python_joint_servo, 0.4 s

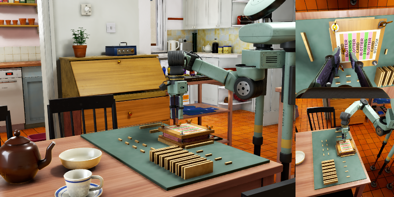R joints 53 107 -74 122 -65 89 54, 596 101 868, -1 8 -100, -32 94 8, 28. Torso joints 545. Base. Camera 946 1600 1199, -14 -98 -16, -99 15 -2
arm.servo_j([0.923, 1.869, -1.299, 2.134, -1.138, 1.556, 0.938])
arm.gripper.move(0.028)
torso.move(0.545)
base.move(0.000, 0.000, 0.000)

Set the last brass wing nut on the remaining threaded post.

arm.servo_j([0.873, 1.891, -1.322, 2.133, -1.170, 1.599, 0.835])
